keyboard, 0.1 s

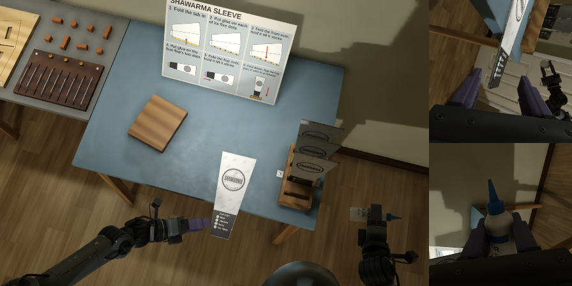R 460 1177 219, 30 54 79, 16 78 -60, 39. L -42 1283 208, 91 38 18, 38 -92 5, 60. Base. Camera 2091, 0 94 35, 100 0 0

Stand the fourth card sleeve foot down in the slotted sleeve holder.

R> x38 L> d4 r1 w10 e6 j1
